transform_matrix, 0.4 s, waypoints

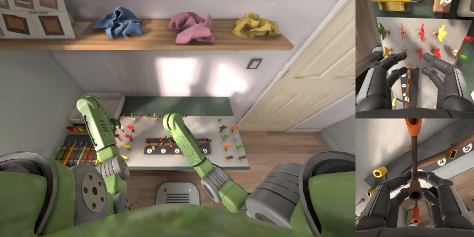R 398 14 965, 6 -3 -100, -48 -88 0, 6, tips 19 -10 145, 18 12 145, -18 4 146, -18 -5 146. L 439 391 1013, 0 0 -100, 100 0 0, 34, tips 18 25 147, 18 -25 147, -18 -25 147, -18 25 147. Base. Head 0 57. Camera 102 2 1679, 54 0 -84, 0 -100 0
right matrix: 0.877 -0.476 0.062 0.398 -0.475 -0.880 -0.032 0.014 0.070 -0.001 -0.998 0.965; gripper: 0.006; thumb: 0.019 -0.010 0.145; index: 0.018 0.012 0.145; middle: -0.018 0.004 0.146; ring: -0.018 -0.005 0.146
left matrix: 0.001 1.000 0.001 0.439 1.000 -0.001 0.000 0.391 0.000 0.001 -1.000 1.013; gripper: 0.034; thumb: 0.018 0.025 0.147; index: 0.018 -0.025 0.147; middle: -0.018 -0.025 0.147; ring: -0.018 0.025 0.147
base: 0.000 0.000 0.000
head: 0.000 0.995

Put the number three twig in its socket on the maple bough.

right matrix: 0.877 -0.476 0.062 0.399 -0.475 -0.879 -0.032 0.013 0.070 -0.001 -0.998 0.963; gripper: 0.000; thumb: 0.019 0.017 0.130; index: 0.018 -0.025 0.122; middle: -0.018 -0.034 0.117; ring: -0.018 0.032 0.118
left matrix: 0.001 1.000 0.001 0.439 1.000 -0.001 0.000 0.391 0.000 0.001 -1.000 1.014; gripper: 0.035
head: -0.001 0.996
